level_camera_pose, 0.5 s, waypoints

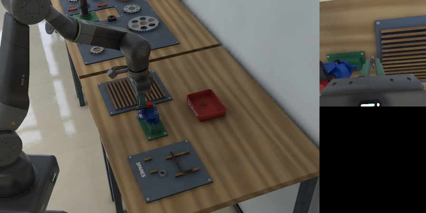R -106 910 1134, 0 100 0, -34 0 94, 16. Base. Camera 941, -3 63 77, 100 5 0
R473727534500600500466500594016 B500500500

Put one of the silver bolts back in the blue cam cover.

R473728534500600500466500594000
